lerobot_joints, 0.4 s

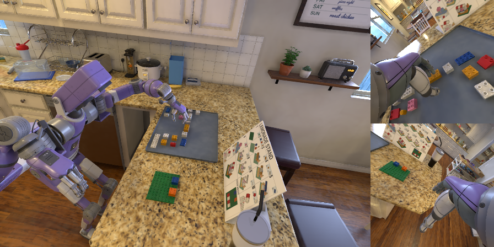R joints 140 80 -52 119 -84 108 -142, 382 -334 245, 0 0 -100, 100 0 0, 96, tips 15 -12 123, 21 106 124, 4 106 125, -13 107 122. L joints 124 76 -76 107 72 -75 39, 545 363 78, 1 0 -100, -99 -12 -1, 40, tips 15 -19 124, 24 -75 125, 7 -74 125, -10 -40 66. Torso joints 338. Base. Camera 811 -610 782, -18 79 -58, 96 27 8
{"right_j1.pos": 140.4, "right_j2.pos": 80.3, "right_j3.pos": -52.1, "right_j4.pos": 118.7, "right_j5.pos": -83.6, "right_j6.pos": 108.0, "right_j7.pos": -141.6, "right_grip.pos": 100, "right_thumb_x.pos": 14.9, "right_thumb_y.pos": -12.1, "right_thumb_z.pos": 123.1, "right_index_x.pos": 21.1, "right_index_y.pos": 105.7, "right_index_z.pos": 124.2, "right_middle_x.pos": 4.0, "right_middle_y.pos": 106.3, "right_middle_z.pos": 125.3, "right_ring_x.pos": -12.5, "right_ring_y.pos": 106.7, "right_ring_z.pos": 121.6, "left_j1.pos": 124.1, "left_j2.pos": 75.5, "left_j3.pos": -75.9, "left_j4.pos": 106.6, "left_j5.pos": 71.8, "left_j6.pos": -75.2, "left_j7.pos": 39.1, "left_grip.pos": 42, "left_thumb_x.pos": 15.4, "left_thumb_y.pos": -18.9, "left_thumb_z.pos": 124.1, "left_index_x.pos": 23.8, "left_index_y.pos": -74.7, "left_index_z.pos": 124.9, "left_middle_x.pos": 6.6, "left_middle_y.pos": -73.9, "left_middle_z.pos": 124.6, "left_ring_x.pos": -9.7, "left_ring_y.pos": -39.8, "left_ring_z.pos": 66.2, "t1.pos": 337.7, "forward.pos": 0.0, "left.pos": 0.0, "turn_left.pos": 0.0}

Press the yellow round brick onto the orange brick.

{"right_j1.pos": 140.4, "right_j2.pos": 80.2, "right_j3.pos": -52.1, "right_j4.pos": 118.7, "right_j5.pos": -83.6, "right_j6.pos": 108.1, "right_j7.pos": -141.6, "right_grip.pos": 100, "right_thumb_x.pos": 14.9, "right_thumb_y.pos": -12.0, "right_thumb_z.pos": 123.1, "right_index_x.pos": 21.1, "right_index_y.pos": 105.6, "right_index_z.pos": 124.2, "right_middle_x.pos": 3.9, "right_middle_y.pos": 106.3, "right_middle_z.pos": 125.3, "right_ring_x.pos": -12.6, "right_ring_y.pos": 106.7, "right_ring_z.pos": 121.6, "left_j1.pos": 121.6, "left_j2.pos": 84.5, "left_j3.pos": -73.1, "left_j4.pos": 98.5, "left_j5.pos": 78.8, "left_j6.pos": -71.3, "left_j7.pos": 21.8, "left_grip.pos": 42, "left_thumb_x.pos": 15.4, "left_thumb_y.pos": -19.0, "left_thumb_z.pos": 124.1, "left_index_x.pos": 23.8, "left_index_y.pos": -74.8, "left_index_z.pos": 124.9, "left_middle_x.pos": 6.6, "left_middle_y.pos": -73.9, "left_middle_z.pos": 124.6, "left_ring_x.pos": -9.7, "left_ring_y.pos": -39.8, "left_ring_z.pos": 66.3, "t1.pos": 337.7, "forward.pos": 0.1, "left.pos": -0.1, "turn_left.pos": 0.0}
